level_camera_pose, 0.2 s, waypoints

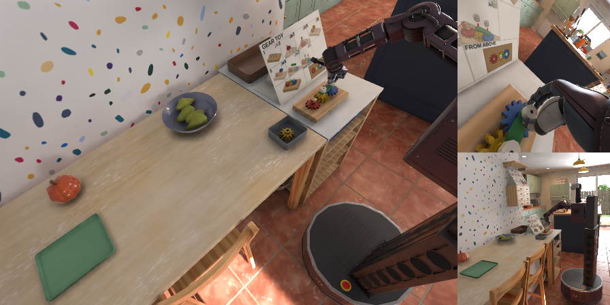R 405 709 884, 0 100 0, 73 0 68, 21, tips 13 22 104, 20 55 105, 5 56 105, -9 36 47, -18 35 43. Base. Camera 809, -9 81 59, 99 11 0
R601677471500600500573500568021t500500500i500500500m500500500r500500500l500500500 B500500500

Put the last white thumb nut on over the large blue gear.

R601677471500600500573500569023t500498500i500502500m500502500r500499500
